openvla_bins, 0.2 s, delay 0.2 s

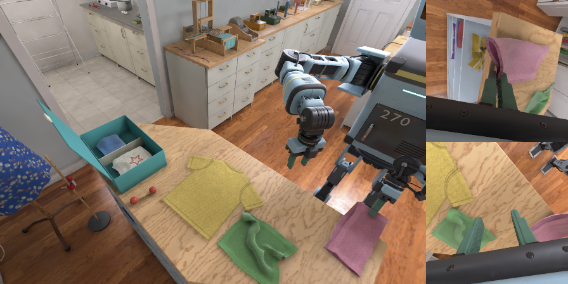R 305 79 765, 0 71 70, 97 -18 18, 46. L 605 267 800, -38 88 29, -58 3 -82, 5. Base. Camera 818, 0 -71 -70

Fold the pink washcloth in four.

128 128 128 128 128 128 106 129 121 123 141 137 120 10 128 128 128
